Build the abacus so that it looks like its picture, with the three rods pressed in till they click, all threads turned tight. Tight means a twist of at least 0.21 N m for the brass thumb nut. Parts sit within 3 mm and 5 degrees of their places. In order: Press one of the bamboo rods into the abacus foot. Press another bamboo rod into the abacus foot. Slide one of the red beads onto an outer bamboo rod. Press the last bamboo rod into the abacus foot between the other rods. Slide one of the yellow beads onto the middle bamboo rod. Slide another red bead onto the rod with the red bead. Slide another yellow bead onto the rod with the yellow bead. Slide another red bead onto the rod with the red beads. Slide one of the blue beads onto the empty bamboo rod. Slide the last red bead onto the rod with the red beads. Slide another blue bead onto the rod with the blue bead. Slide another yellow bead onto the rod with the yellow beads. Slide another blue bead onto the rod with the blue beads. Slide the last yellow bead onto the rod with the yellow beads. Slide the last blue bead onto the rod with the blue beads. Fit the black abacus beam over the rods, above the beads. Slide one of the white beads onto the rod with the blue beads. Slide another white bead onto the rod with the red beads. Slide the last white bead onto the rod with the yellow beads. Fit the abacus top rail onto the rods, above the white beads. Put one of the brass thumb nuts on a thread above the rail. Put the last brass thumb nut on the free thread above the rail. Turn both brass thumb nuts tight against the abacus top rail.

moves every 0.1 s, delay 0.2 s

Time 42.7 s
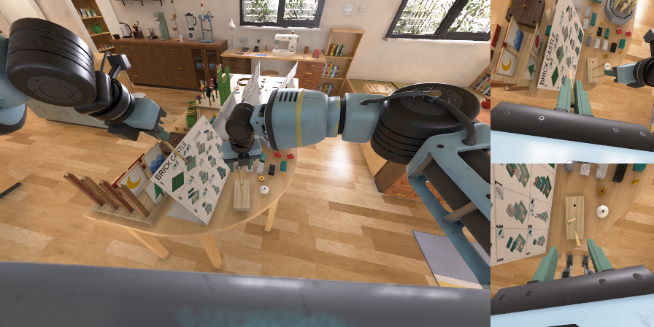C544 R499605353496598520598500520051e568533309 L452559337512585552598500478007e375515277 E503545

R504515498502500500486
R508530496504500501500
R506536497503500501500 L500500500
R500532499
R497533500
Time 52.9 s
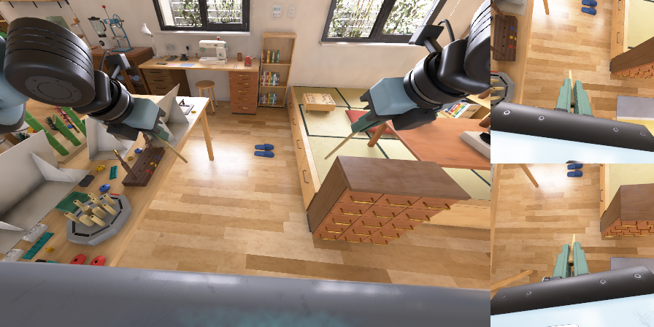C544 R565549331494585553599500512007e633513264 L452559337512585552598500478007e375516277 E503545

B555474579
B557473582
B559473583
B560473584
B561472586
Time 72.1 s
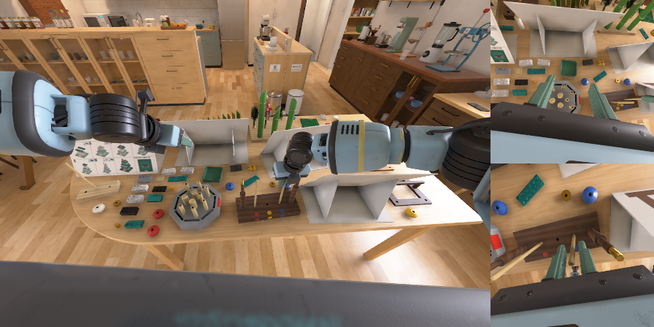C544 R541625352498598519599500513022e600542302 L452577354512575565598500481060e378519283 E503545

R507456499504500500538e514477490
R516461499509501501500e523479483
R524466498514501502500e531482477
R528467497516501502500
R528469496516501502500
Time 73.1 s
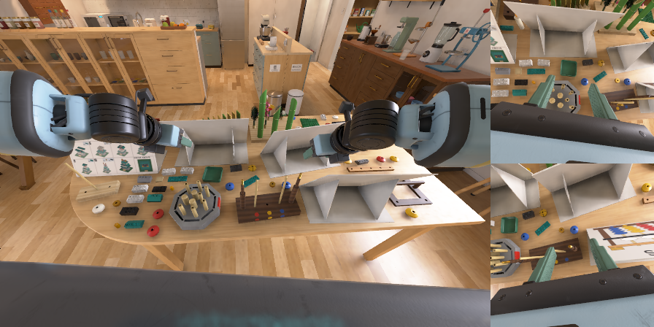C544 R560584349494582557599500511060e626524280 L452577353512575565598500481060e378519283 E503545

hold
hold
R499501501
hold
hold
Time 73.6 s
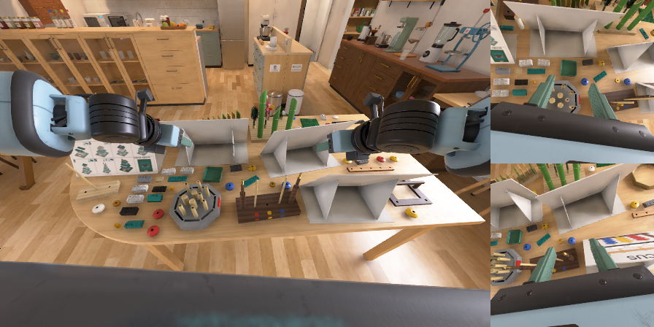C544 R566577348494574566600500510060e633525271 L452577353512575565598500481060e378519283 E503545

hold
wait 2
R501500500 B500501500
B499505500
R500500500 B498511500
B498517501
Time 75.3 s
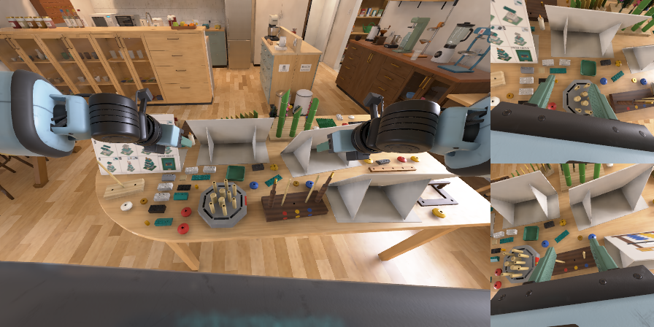C544 R566577348494575566600500510060e636525271 L452577353512575565598500481060e380519283 E503545

B497529501
B497525501
B498521501
B498516501
B499510501
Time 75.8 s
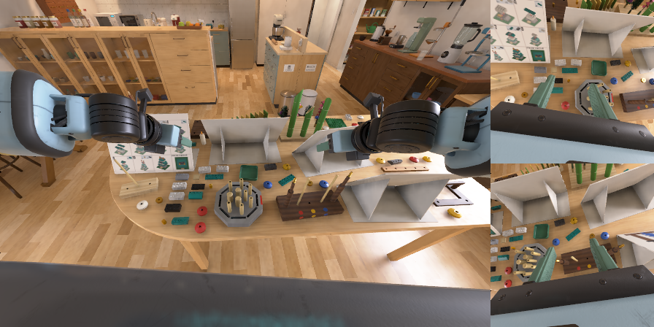C544 R566577348494575566600500510060e635525271 L452577353512575565598500481060e380519283 E503545

B500504500
hold
hold
hold
hold
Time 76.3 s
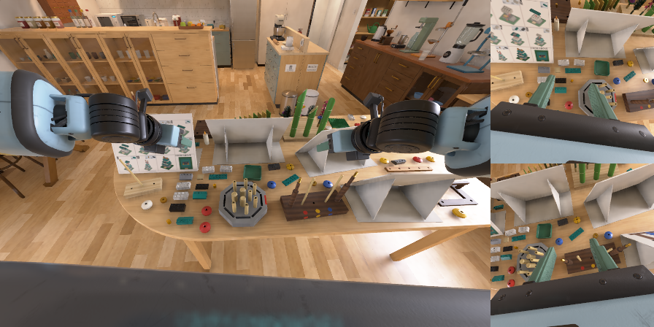C544 R566577348494575566600500510060e633525271 L452577353512575565598500481060e378519283 E503545

R481512495500497500500 L477508506496493499492
R464524490501494500500 L456516512492486498500
R455529488501492501500 L445521515490483497500
R456527489501492501500 L446519515490483497500
R457528488501492501500 L447518514490482497500
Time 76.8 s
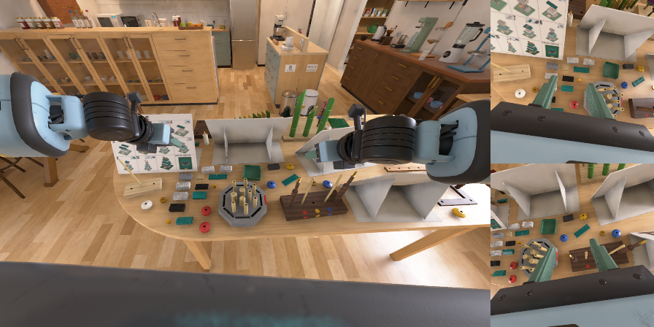C544 R556584346490574566599500516060e630527276 L440581357505579561600497495052e375521281 E503545

R457528487501492501500 L449518513490482497500
R457528487501492501500e472514528 L448519513490482497500
R456528488501492500500 L447519514490483497500
R456529488501492500500 L447519514490483498500
R457528488501492501500 L448517513491483498500
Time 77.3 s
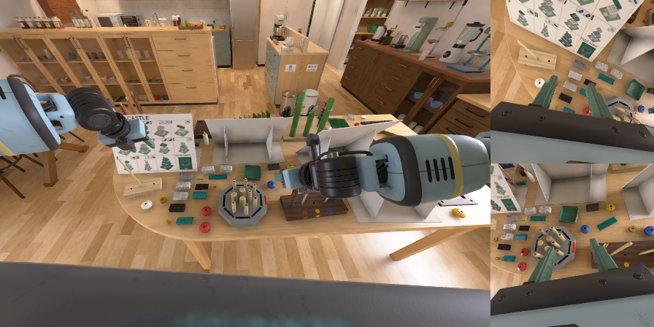C544 R533598339479573565595500530060e618534290 L412591364493589544596493528052e371527278 E503545

R458528487501492501500 L449518513491483498500
R458527487501492501500 L449518513491483498500
R459526488501492501500 L452516513491484498500
R461525489501493501500 L454515512491484498500
R461526488501493501500 L469511508494489499500e516507518
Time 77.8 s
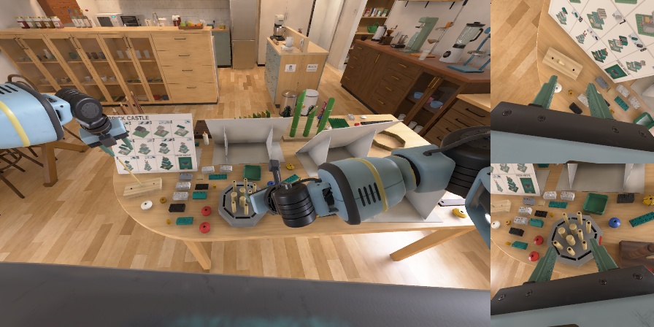C544 R510613332469571563590500544060e600546302 L384601371487596524582497557052e374532283 E503545

R459527488501493501500 L487504503
R458527487501492501500 L497499501501499500500
R457527486501492501500
R457528487501492500500
R457528488501492500500
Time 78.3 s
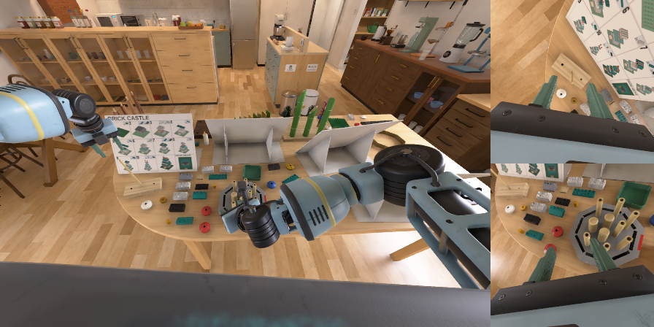C544 R488628326460570559583501555060e581559307 L373605374487598515574499568052e380535290 E503545

R458527488501492501500
R459527487501492501500
R471519490501495501500
R487508495
R498501500500499500500
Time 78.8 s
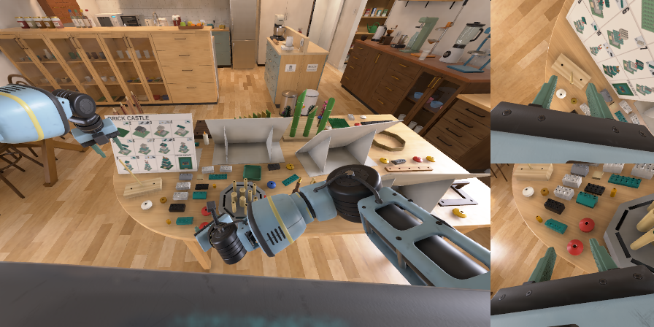C544 R465643319451569554574500567060e561572305 L373605374486598516574499568052e380535290 E503545

hold
hold
hold
hold
L501500500
R501499501
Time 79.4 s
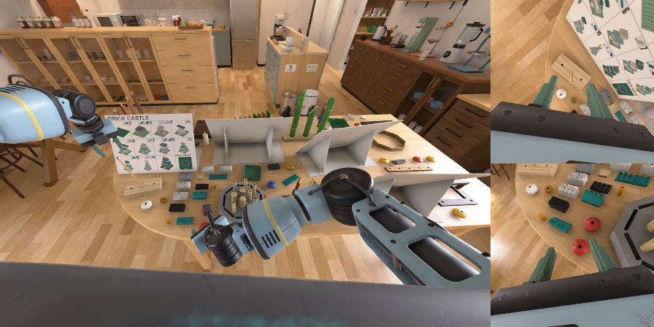C544 R464644319451568554574500568060e558574304 L373605374486598516574499568052e380535290 E503545

L501499501
hold
hold
hold
R497514507 L502516499498500500486
R494528515 L504532499497500499500
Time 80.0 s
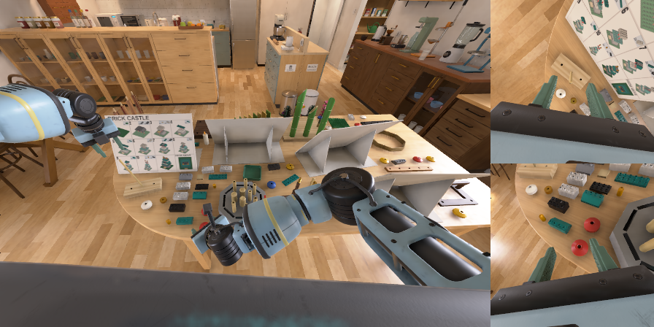C544 R464644319451568554574500568060e559573304 L374605375486598516574499568052e380535290 E503545

R494534516 L504538501
R496530513 L503533502
R497527507 L504532502
R498524503 L503530501e509513507
R498514501 L502518501
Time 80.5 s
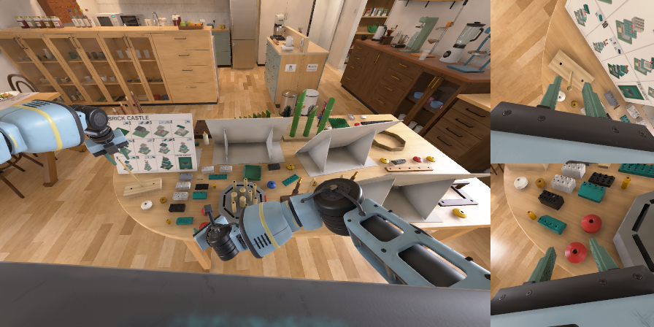C544 R462656325451568554574500568060e555580300 L375619375487598513574501567038e383542293 E503545

R500505501500501500500
L500501500
R500500499500500500460 L500500500500500500462
R500499500500500500460
R500500500500500500460
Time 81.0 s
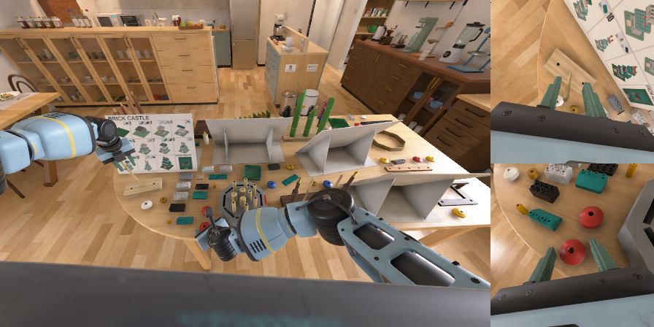C544 R461663327451568554574500567060e553585298 L376627376487598513574500568038e385546296 E503545

R500500500500500500490 L500500500
R500500500500500500490
R500500500500500500490
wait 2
R502478500 L501478500
R506457501 L503458500
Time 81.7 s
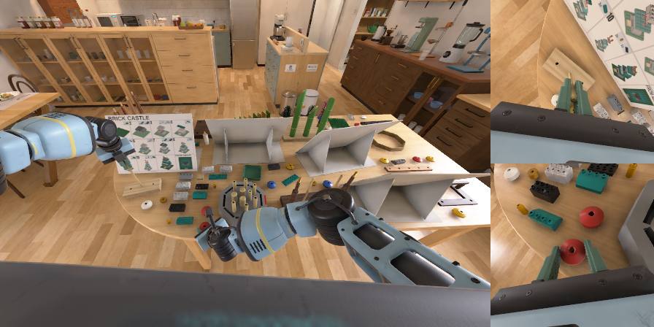C544 R461663327451568554574500567042e553585298 L376627376487598513574500568007e385546296 E503545

R518453505500503500500 L512452496502504500500
R530461506499506500500e527470514 L522462489503508501500
R538465509499507500500 L530468484504511501500
R541465510499508499500 L536471481505514501500e482480477
R543467510499508499500 L539473480505515501500
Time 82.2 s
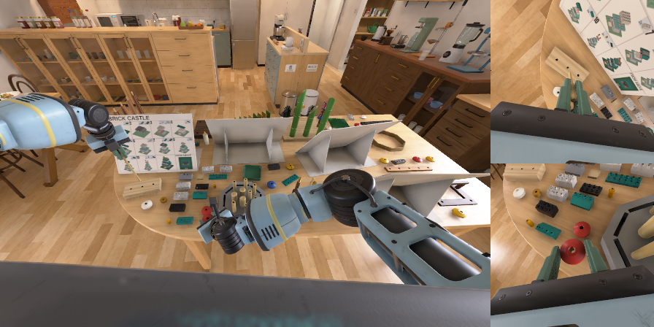C544 R468646328453569556577500564042e562573305 L381610374487598517578499563007e379537290 E503545

R542467510499508499500 L540472480505515501500
R543466510499508500500 L540471480505515501500
R542466510499508500500 L539472480505514501500
R543467510499508499500 L539472480506514501500e494490487
R543467510499508499500 L540472480506515501500e496488489
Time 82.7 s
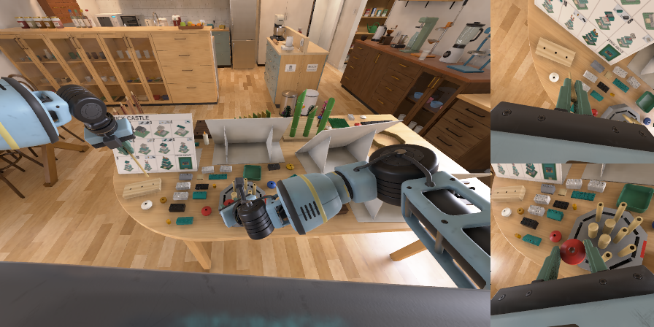C544 R491627333462570561585501552042e581558307 L401594363491595530592496540007e371529278 E503545

R543466509499508499500 L540472480505515501500
R543467509499508499500 L540473479505515501500
R542467510499508499500 L540471480505515501500
R542467510499508499500 L539472480505514501500
R542467509499508500500 L540472480505514501500
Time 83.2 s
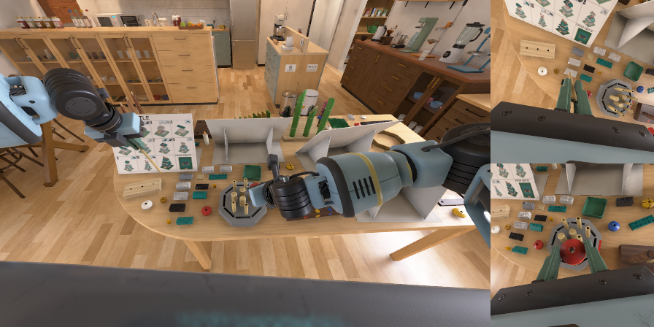C544 R514609338472571564592501539042e601543302 L422579352498591542599496513007e369524273 E503545

R543468509499508500500 L540471479506515501500e507483501
R544470509499508499500 L540471479506515502500
R545471509499508499500 L537473481505514501500
R547473510499508499500e527483470 L523484488503508500500
R547475511499508499500 L508495496501503500500
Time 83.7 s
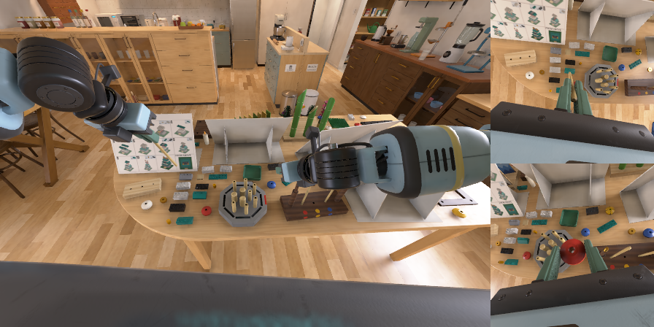C544 R537592343482573566597501525042e618531289 L444563340508586551599499486007e372516274 E503545

R548476511499508499500
R545478510499508499500
R528486506
R510495502
hold
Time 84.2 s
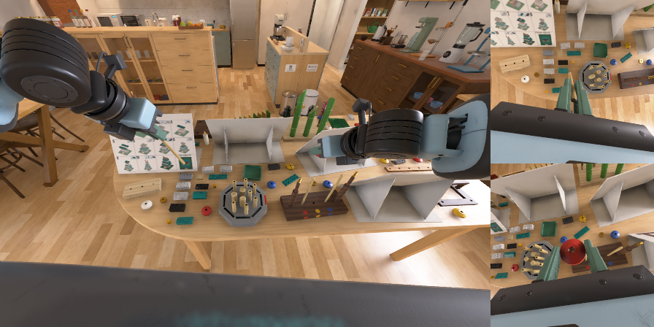C544 R562578348492574567599500511042e632525273 L450559337512585552598500478007e374514275 E503545

hold
hold
hold
B500498500
B500495500
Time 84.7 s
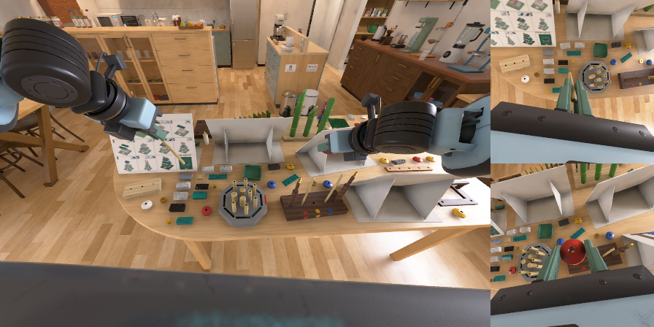C544 R564577348493574567600500510042e633525272 L450559337511585552598500478007e374514275 E503545

B500491500
B500486500
B500482500
B500477499
B500473499
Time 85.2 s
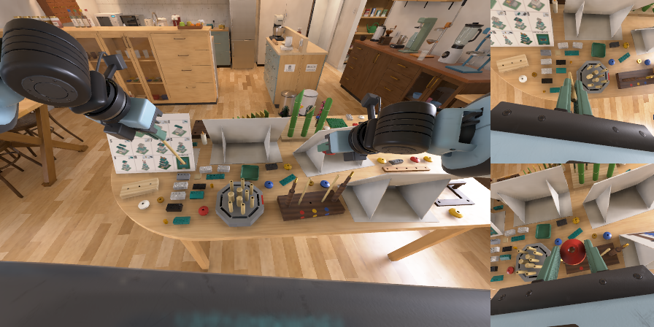C544 R564577348494574567600500510042e632525272 L450559337512585552598500478007e373514275 E503545

B500470500
B500468500
B500466500
B500464499
B501462499
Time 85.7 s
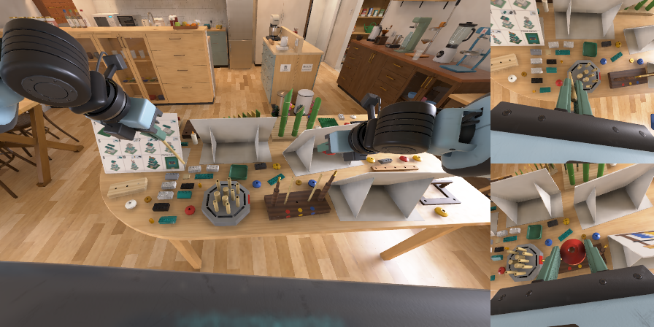C544 R564577348493574567600500510042e631525272 L450559337511585552598500478007e372514275 E503545

B501462499
B500462500
B500463500
B500465500
B500467499
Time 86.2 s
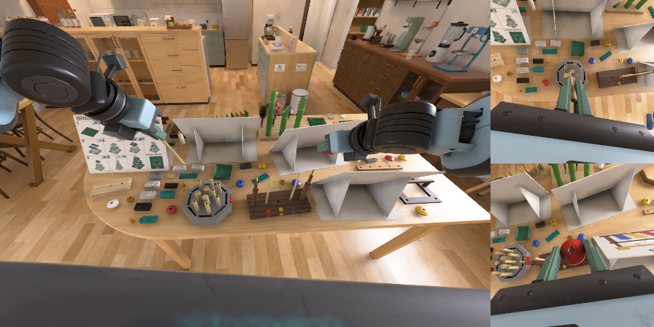C544 R564577348493574567599500510042e630525272 L450559337511585552598500478007e372514274 E503545

B500470499
B500473500
B500476500
B500480500
B500485500
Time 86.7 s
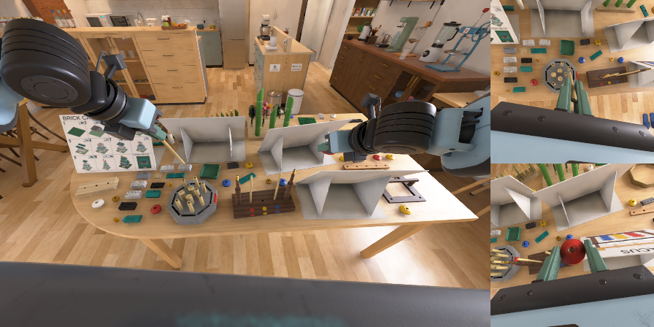C544 R564577348493574567599500510042e631525272 L450559337511585552598500478007e372514275 E503545

B500489500
B500494500
L499500500
hold
hold
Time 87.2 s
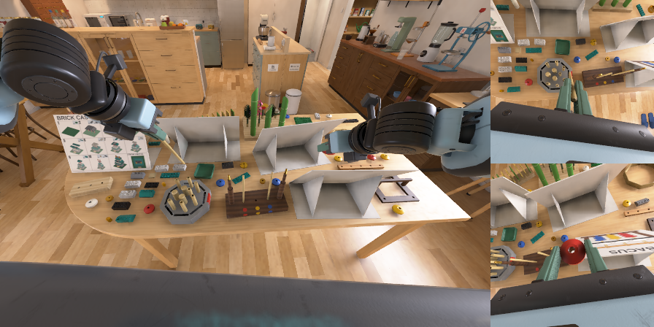C544 R564577348493574567599500510042e632525272 L450559337511585552598500478007e373514275 E503545

hold
hold
L521504505498498500500
L541508509496496500500
L552510512495496501500
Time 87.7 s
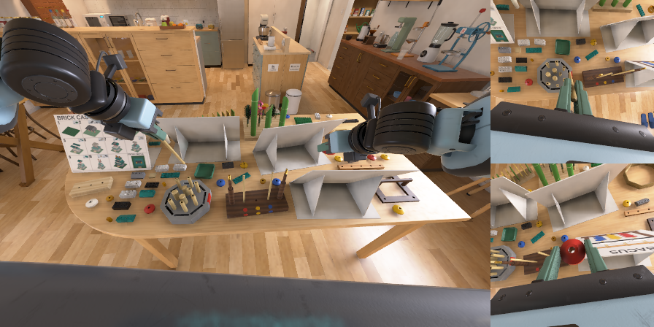C544 R564577348493574567600500510042e633525272 L450559337511585552598500479007e374514275 E503545

L552510512496496500500e551483536
L550510511496495500500
L549509510496495500500
L549510510496496500500
L550509511496496500500e552499522
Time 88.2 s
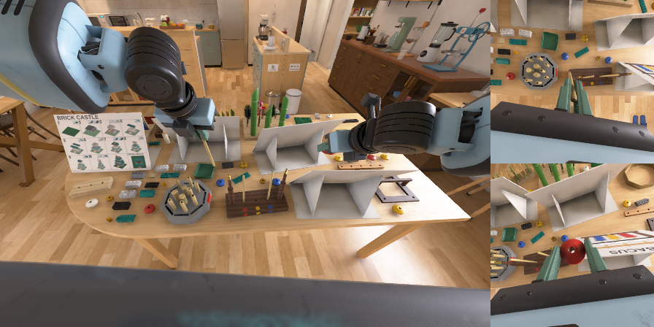C544 R564577349493574567600500510042e632525272 L477565343506589545599499487007e397506294 E503545

L550510511495495500500e553502519
L549511510496496500500e552506516
L544514509496496500500e547510513
L537519508496496500500e542513510
L528528506496495499500e533517509
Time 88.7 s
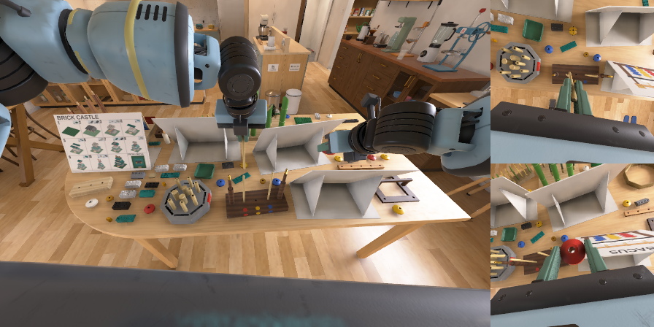C544 R564577348493574567600500510042e632525272 L504571349502593537600499495007e426507306 E503545

L520534504496495499500
L510544502496496500500
L504548501496496500500
L501551499496496500500e509527507
L499553499495495500500e510527506
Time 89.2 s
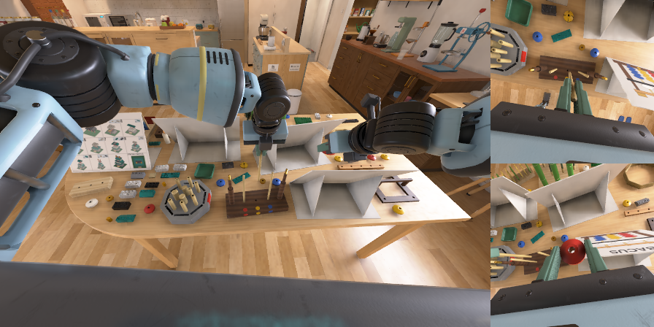C544 R564577348493574567600500510042e632525272 L515589351500596529600499504007e443517311 E503545

L499552499496495500500
L499549499496496500500
L500530499
L500511500499499500500
L500500500
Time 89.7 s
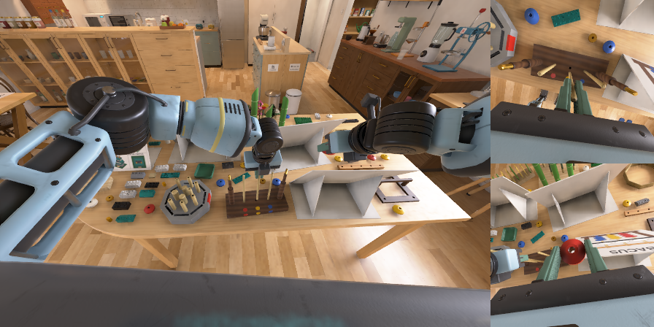C544 R564577348493574567600500510042e633525272 L515616350498598521599500512007e448533314 E503545

hold
hold
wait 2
L499499500
hold
hold
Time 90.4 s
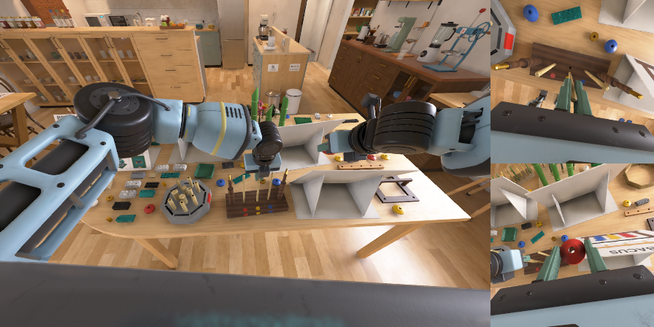C544 R564577348493574567600500510042e633525272 L515617350497598521599500513007e449535315 E503545

hold
L499504504
L499507507501500500500
L499509507
L500507507502500501500
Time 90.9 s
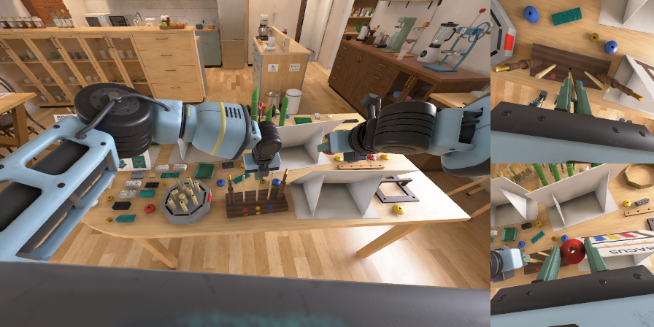C544 R564577348493574567600500510042e633525272 L515617352497598521599500513007e448535315 E503545

L500504504
L500502501
L500503500
L500506500
L500508500
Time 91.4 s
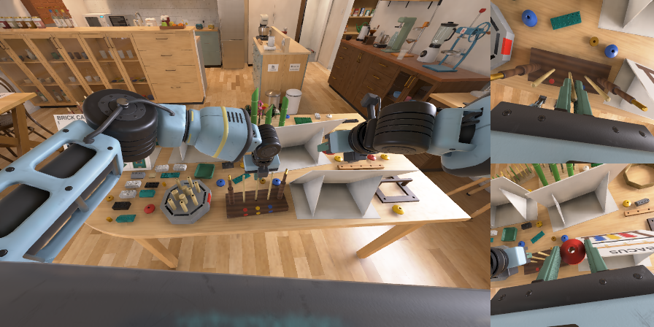C544 R564577348493574567600500510042e633525272 L515620354497597523599500513007e450538315 E503545

L500507500
L500506500
hold
hold
hold
L500501500
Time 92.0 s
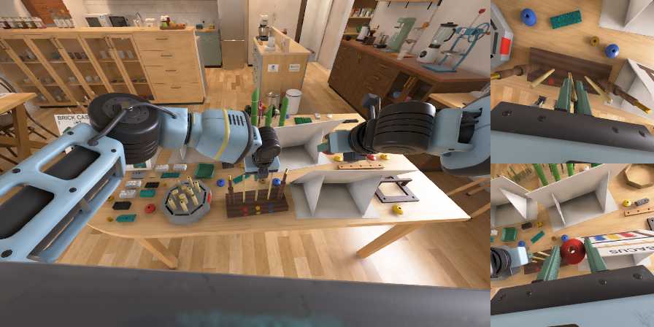C544 R564577349493574567600500510042e633525273 L515622354497597523599501513007e450539315 E503545

L500497501e499495500
L499493503498500499500e499494500
L499492504497500499500
L499496503
L500500501
